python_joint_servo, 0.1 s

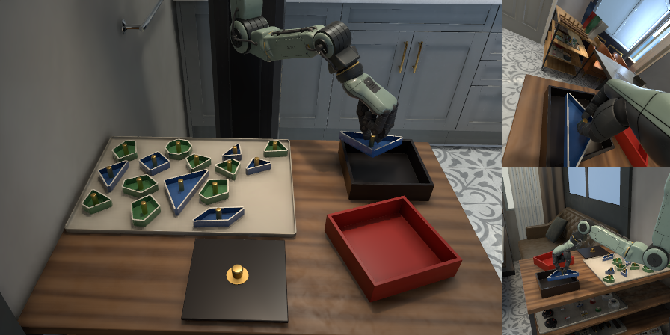R joints -45 4 107 11 -72 -17, 413 409 105, 4 5 -100, 47 88 6, 0, tips 20 43 149, 22 70 150, 8 54 76, -14 51 67. Torso joints 726. Camera 1348 238 707, -78 -12 -62, -15 99 0
arm.servo_j([-0.778, 0.073, 1.870, 0.199, -1.264, -0.302])
arm.gripper.move(0.000)
arm.move_thumb(0.020, 0.043, 0.149)
arm.move_index(0.022, 0.070, 0.150)
arm.move_middle(0.008, 0.054, 0.076)
arm.move_ring(-0.014, 0.051, 0.067)
torso.move(0.726)

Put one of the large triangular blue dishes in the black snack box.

arm.servo_j([-0.805, 0.099, 1.827, 0.257, -1.257, -0.379])
arm.move_thumb(0.020, 0.050, 0.147)
arm.move_index(0.023, 0.063, 0.148)
arm.move_middle(0.008, 0.053, 0.076)
arm.move_ring(-0.014, 0.050, 0.068)
